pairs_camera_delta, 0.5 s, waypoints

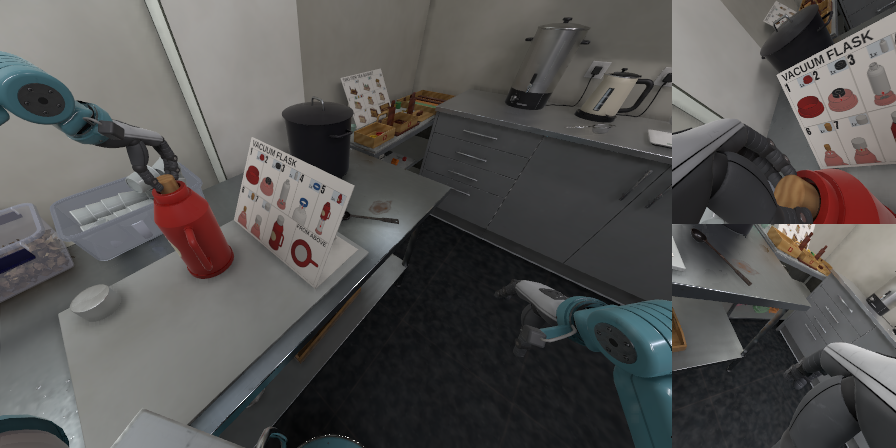R 347 192 456, 0 73 68, 25 -66 71, 96, tips 15 -12 123, 21 106 124, 4 106 125. L -376 -99 503, 1 74 67, -8 67 -74, 30, tips 16 -22 124, 22 -67 125, 4 -67 125. Base. Head 14 43. Camera 574, 0 -73 -68

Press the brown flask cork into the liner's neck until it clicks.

R: position x=+0 y=+0 z=+0 | L: position x=+0 y=+4 z=+4 grip=-14 thumb thumb_x=+0 thumb_y=-2 thumb_z=-1 index index_x=-1 index_y=+1 index_z=+0 middle middle_x=+0 middle_y=+0 middle_z=-1 | base forward=+0 left=+0 turn_left=+0.0
